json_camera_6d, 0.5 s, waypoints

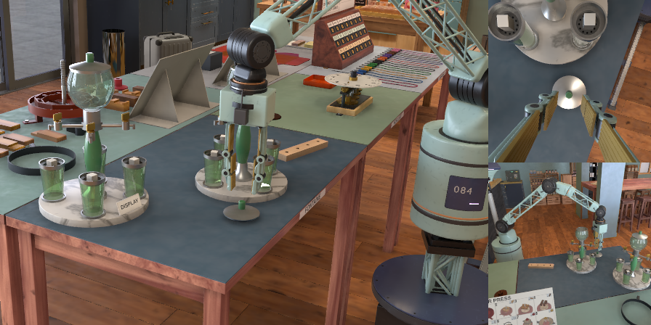R -1 48 1664, -5 93 37, 95 15 -26, 51. Camera 738, 5 -93 -36
{"arm": {"position": [-0.001, 0.048, 1.664], "rotation": [0.299, -0.337, 0.893, 0.953, 0.153, -0.262], "gripper": 0.051}}

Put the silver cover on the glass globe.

{"arm": {"position": [-0.004, 0.092, 1.685], "rotation": [0.299, -0.331, 0.895, 0.953, 0.151, -0.262], "gripper": 0.051}}
